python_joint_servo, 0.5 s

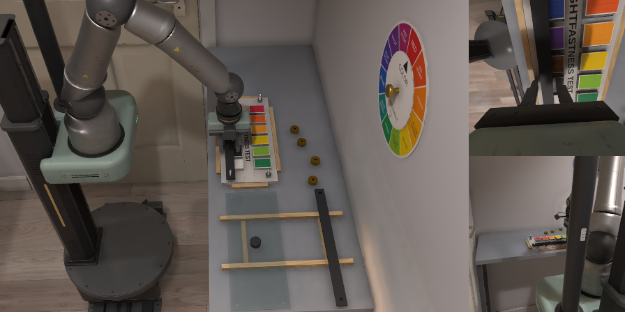R joints 40 22 35 126 -21 37 -80, 429 -66 37, 0 0 -100, 100 1 0, 36. Torso joints 456. Base. Camera 406 -1027 1103, 3 66 -75, 100 -4 0
arm.servo_j([0.694, 0.387, 0.605, 2.207, -0.372, 0.646, -1.400])
arm.gripper.move(0.036)
torso.move(0.456)
base.move(0.000, 0.000, 0.000)

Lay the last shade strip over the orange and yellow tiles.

arm.servo_j([0.716, 0.335, 0.605, 2.140, -0.285, 0.746, -1.349])
arm.gripper.move(0.040)
